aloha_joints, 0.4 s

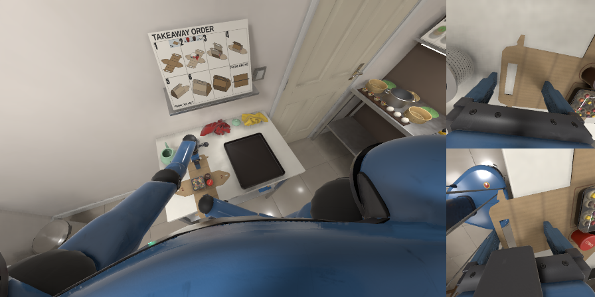R joints -57 -10 95 -6 -80 -38, 268 27 8, 13 1 -99, 99 9 13, 94. L joints -18 36 32 1 -71 113, 572 55 14, -4 -1 -100, -99 -9 4, 94. Torso joints 845. Base. Camera 96 -15 906, 51 -12 -85, -23 -97 0
[-0.308, 0.632, 0.563, 0.018, -1.232, 1.965, 1.00, -0.988, -0.173, 1.652, -0.107, -1.395, -0.660, 1.00, 0.845, 0.000, 0.000, 0.000]

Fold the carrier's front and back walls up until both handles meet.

[-0.312, 0.587, 0.655, 0.023, -1.290, 1.967, 1.00, -0.974, -0.168, 1.662, -0.105, -1.409, -0.675, 1.00, 0.845, 0.000, 0.000, 0.000]
